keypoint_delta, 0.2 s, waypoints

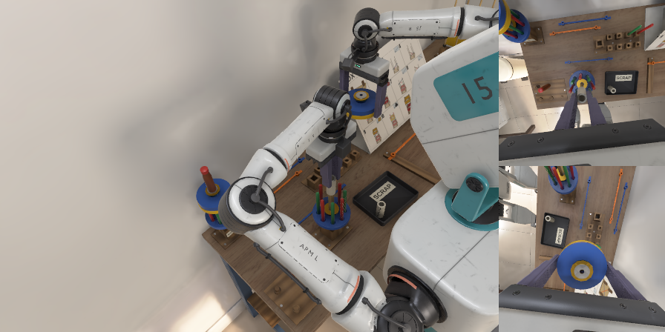R 202 770 854, 0 100 0, -66 0 75, 109. L 80 783 600, -1 100 0, 73 1 68, 24. Base. Camera 1806, -13 75 65, 99 17 0

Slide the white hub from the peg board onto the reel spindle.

R500500500494499507507499492 L500517500483500484517500516 B500500500
